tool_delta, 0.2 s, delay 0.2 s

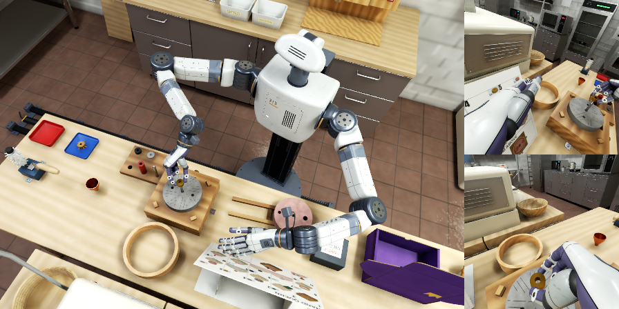R -159 1088 544, 23 78 -58, -93 0 -37, 13, tips 16 27 125, 15 65 126, 6 44 65, -10 42 58, -22 41 53. L 82 1026 350, -40 65 65, 85 0 53, 29, tips 56 -104 74, 26 -143 97, 4 -153 102, -17 -145 98, -40 -123 85. Base. Camera 2134, 3 85 52, 100 -4 0

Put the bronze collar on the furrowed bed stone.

R494499506500500500487t501506499i501493499m500500501r500500501l500500501 L500500500500500500499t501501501m500500500r500500500l500500500 B500500500
